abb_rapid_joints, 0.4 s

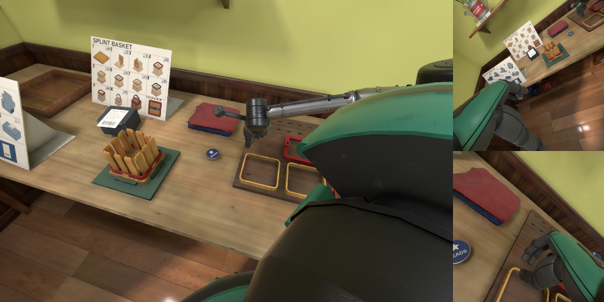R joints 81 96 -104 126 36 -75 106, 360 -459 103, 0 -1 -100, 50 -87 0, 13, tips 15 33 124, 24 61 125, 6 61 125, -10 40 66, -22 39 59. L joints -14 94 58 87 119 -103 -37, 361 456 487, 0 1 -100, -66 75 1, 96, tips 15 12 123, 21 -106 124, 4 -106 125, -13 -107 122, -28 -104 102. Torso joints 311. Base. Head -44 45. Camera 85 -57 567, 47 -49 -73, -69 -72 4
T_ROB_R: MoveAbsJ [81.2,95.5,-103.9,125.6,36.2,-74.7,105.5], vmax, fine, tool0;
T_ROB_R: g_MoveTo 13.3;
T_ROB_R: Set_thumb [15.3,32.8,124.4];
T_ROB_R: Set_index [23.6,60.8,125.2];
T_ROB_R: Set_middle [6.2,61.3,124.9];
T_ROB_R: Set_ring [-9.6,39.9,65.8];
T_ROB_R: Set_little [-21.6,39.3,59.3];
T_ROB_L: MoveAbsJ [-13.8,93.6,57.8,86.6,119.0,-103.1,-36.6], vmax, fine, tool0;
T_ROB_L: g_MoveTo 96.0;
T_ROB_L: Set_thumb [15.0,12.0,123.1];
T_ROB_L: Set_index [21.1,-105.7,124.2];
T_ROB_L: Set_middle [4.0,-106.2,125.3];
T_ROB_L: Set_ring [-12.5,-106.9,121.5];
T_ROB_L: Set_little [-28.1,-104.4,102.2];
Set_torso [311.3];
Set_base [0.0,0.0,0.0];
Set_head [-43.8,44.6];

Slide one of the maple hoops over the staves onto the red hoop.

T_ROB_R: MoveAbsJ [76.9,101.0,-107.1,124.3,30.9,-65.9,106.1], vmax, fine, tool0;
T_ROB_R: Set_thumb [15.4,32.5,124.5];
T_ROB_R: Set_index [23.4,60.4,125.0];
T_ROB_R: Set_middle [5.7,60.8,124.6];
T_ROB_R: Set_ring [-9.6,39.9,65.9];
T_ROB_R: Set_little [-20.5,39.3,59.2];
T_ROB_L: MoveAbsJ [-13.9,93.6,57.8,86.5,119.0,-103.0,-36.7], vmax, fine, tool0;
Set_base [0.0,0.1,0.0];
